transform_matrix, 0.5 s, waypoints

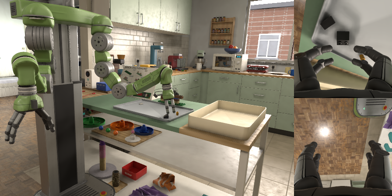R 353 -394 96, 0 0 -100, 0 100 0, 126, tips 18 -74 147, 18 74 147, -18 74 147, -18 -74 147. L 491 384 40, 17 11 -98, -55 83 0, 47, tips 18 32 131, 18 -32 131, -18 -31 131, -18 31 130. Base. Camera 1162 -743 407, -59 78 -21, 79 61 3
right matrix: -1.000 0.001 -0.001 0.353 0.001 1.000 0.001 -0.394 0.001 0.001 -1.000 0.096; gripper: 0.126; thumb: 0.018 -0.074 0.147; index: 0.018 0.074 0.147; middle: -0.018 0.074 0.147; ring: -0.018 -0.074 0.147
left matrix: -0.816 -0.553 0.166 0.491 -0.542 0.833 0.110 0.384 -0.199 0.000 -0.980 0.040; gripper: 0.047; thumb: 0.018 0.032 0.131; index: 0.018 -0.032 0.131; middle: -0.018 -0.031 0.131; ring: -0.018 0.031 0.130
base: 0.000 0.000 0.000

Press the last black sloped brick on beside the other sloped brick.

right matrix: -1.000 0.001 0.000 0.353 0.001 1.000 0.001 -0.394 0.000 0.001 -1.000 0.097
left matrix: -0.815 -0.554 0.169 0.490 -0.544 0.832 0.106 0.383 -0.200 -0.005 -0.980 0.024; gripper: 0.031; thumb: 0.018 0.022 0.131; index: 0.018 -0.021 0.131; middle: -0.018 -0.020 0.131; ring: -0.018 0.020 0.130
